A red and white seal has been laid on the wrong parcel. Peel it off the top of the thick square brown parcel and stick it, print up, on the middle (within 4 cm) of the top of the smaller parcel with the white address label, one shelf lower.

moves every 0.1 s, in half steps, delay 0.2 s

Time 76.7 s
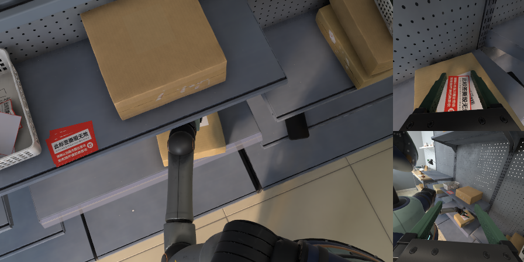C572 R604642283408521534534501594080e680697254 L489791374506561579600500493060e486747255

hold
L500500500
hold
L500500500502502500460
L500502498506510499460
L499506496511514498460
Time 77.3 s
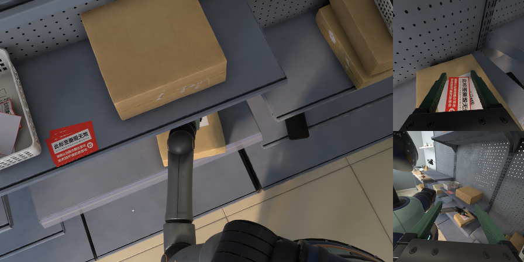C572 R604642282408521534534501594080e680697254 L489790374506561579600500493060e486747255

L497512495508510500460
L498516498502504500465
L500510500
hold
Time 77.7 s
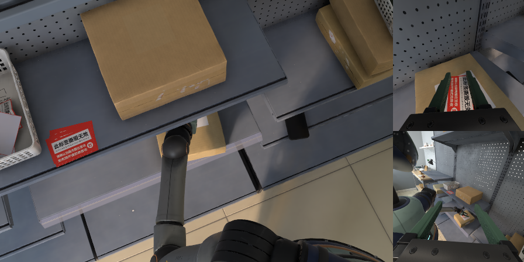C572 R604642282408521534534501594080e680697254 L488791373512556582599500486033e480744253

L500502500
hold
hold
hold
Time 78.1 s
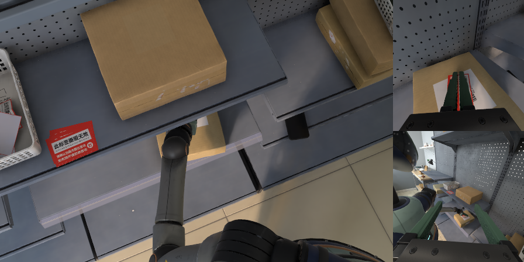C572 R604642282408521534534501594080e680697254 L488792373512556582599500486004e480744254

L500502500
L500506500
hold
L500508500
L498508489
L496508470
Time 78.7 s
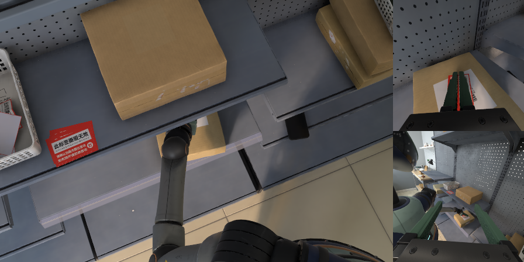C572 R604642282408521534534501594080e680697254 L488792373512556582599500486004e480743254

L494510454
L492510445
L491510442
L491510442
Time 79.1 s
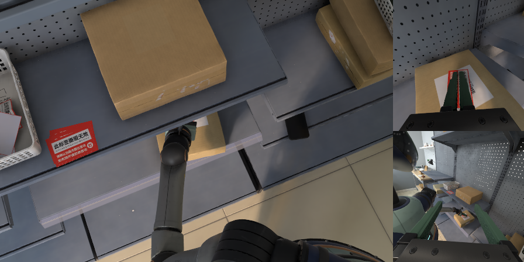C572 R604642282408521534534501594080e680697254 L488792368512555582599500486004e479743249

L494510455
L497510477
hold
hold
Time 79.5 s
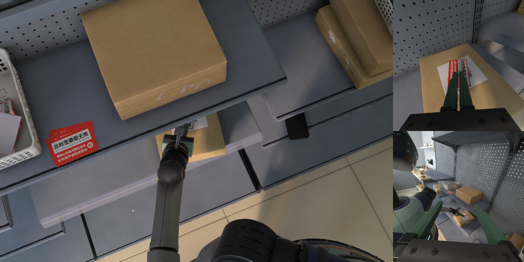C572 R604642282408521534534501594080e680697254 L486792357512555582599500486004e477740239

hold
L498504498
L500496502496500501524
L502490525
L507488551
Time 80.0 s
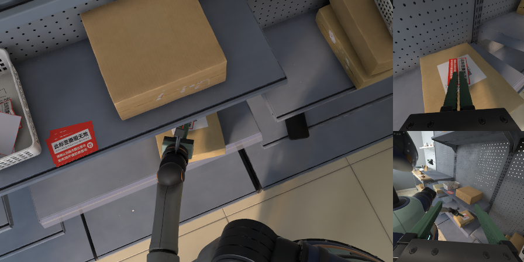C572 R604642282408521534534501594080e680697254 L486792357512556582599500486004e477739238

L508496563
L509506559
L507512543
L505516522
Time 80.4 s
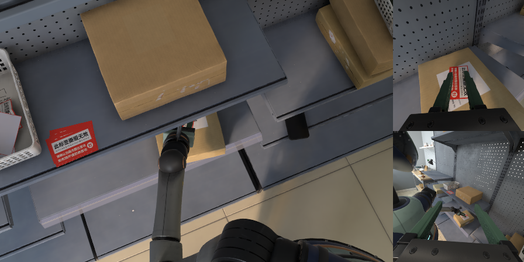C572 R604642283408521534534501594080e680697254 L487791366512557581599500486028e479742246

L503510507
hold
L498510498
hold
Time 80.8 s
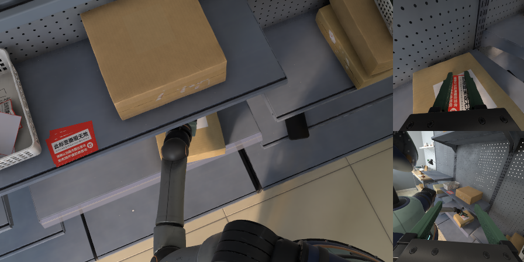C572 R604642282408521534534501594080e680697254 L488792372512556582599500486028e481744253

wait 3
L499512496
L498512491
L495510476
L493510457
L492510447
L491510442
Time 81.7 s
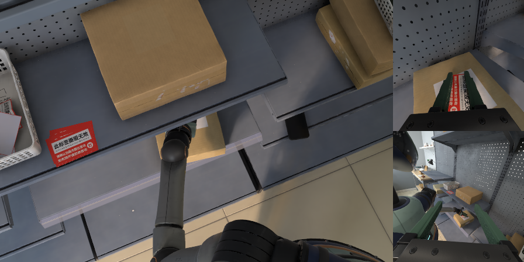C572 R604642282408521534534501594080e680697254 L488792371512556582599500486028e480743251

L491510442
L492508447
L494508464
L497508485
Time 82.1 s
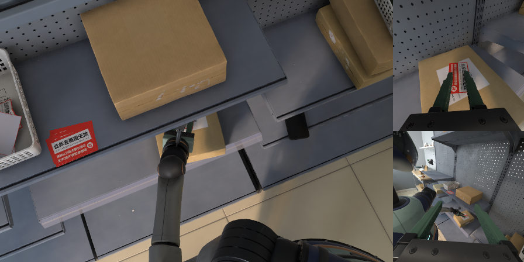C572 R604642282408521534534501594080e680697254 L486792360512556582599500486028e478741241

hold
hold
L497496493
L499480487496500501540
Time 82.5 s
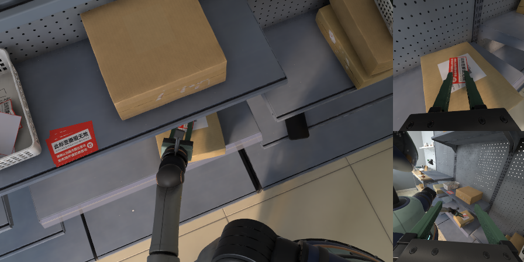C572 R604642282408521534534501594080e680697254 L486792355512556582599500486028e478739237

L499462475498500500540
L504454454500500500540
L510458430506500499532
L515466415508500500500
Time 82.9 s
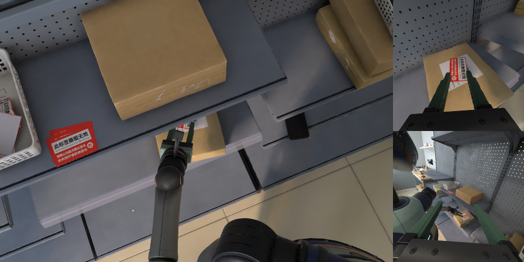C572 R604642283408521534534501594080e680697254 L486787351512557581599500485043e478738233

L517476418508500500500
L516482432509500498500
L512488449
L508494467504502499500
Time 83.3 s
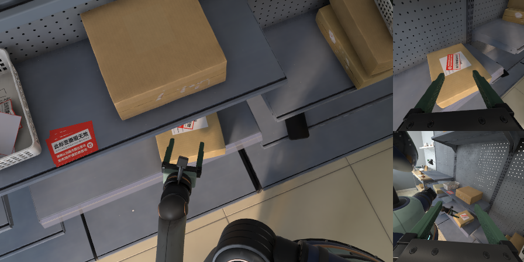C572 R604642282408521534534501594080e680697254 L489780334512553584599500486070e481730216

L506498485
L501500494500500500500
L500500500
hold
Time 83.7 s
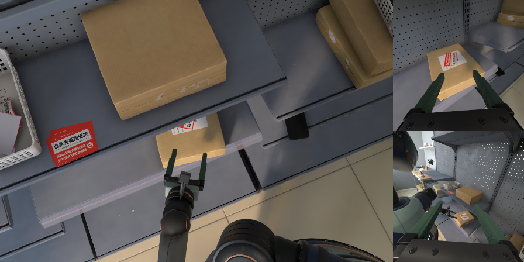C572 R604642282408521534534501594080e680697254 L490779327513551585599500485070e480723209

hold
hold
hold
hold
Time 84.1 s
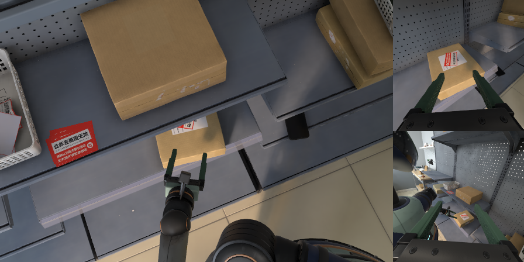C572 R604642282408521534534501594080e680697254 L490779327513551585599500485070e481724209

hold
hold
hold
hold
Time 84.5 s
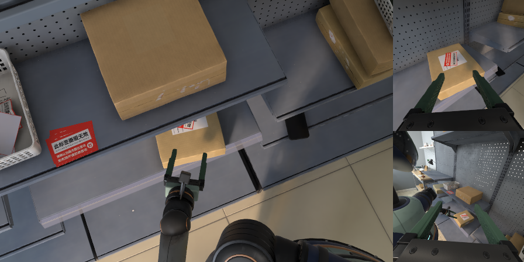C572 R604642282408521534534501594080e680697254 L490779327513551585599500485070e481724209

done
